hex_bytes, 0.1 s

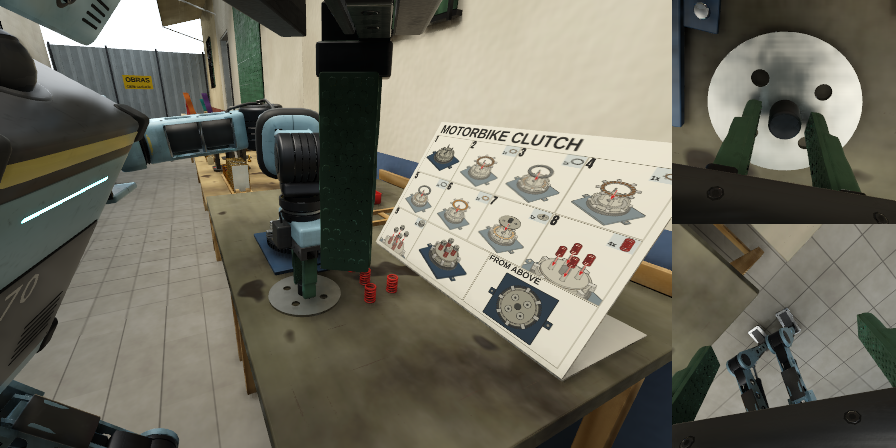R -4 54 60, 0 100 0, -14 0 -99, 110. L -49 285 455, -1 100 0, 42 1 -91, 36. Base. Camera 307, 0 36 93, 100 -1 0

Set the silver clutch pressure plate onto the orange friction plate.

8008008008008008000008008008008017FF80EAC2800800800
